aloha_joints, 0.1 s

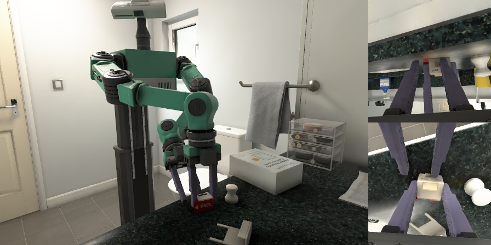R joints 71 16 -78 47 69 -80 50, 611 -181 21, 6 -3 -100, 33 94 0, 39. L joints 68 -12 -122 57 11 -47 107, 572 -186 18, 78 -27 -56, 33 94 0, 35. Torso joints 851. Camera 973 -537 312, -76 62 -19, 64 77 -2
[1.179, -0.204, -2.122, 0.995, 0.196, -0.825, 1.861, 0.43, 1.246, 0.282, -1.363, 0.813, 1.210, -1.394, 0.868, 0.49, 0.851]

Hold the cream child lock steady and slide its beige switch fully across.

[1.183, -0.197, -2.119, 1.008, 0.193, -0.823, 1.860, 0.43, 1.244, 0.276, -1.365, 0.807, 1.209, -1.390, 0.870, 0.38, 0.850]
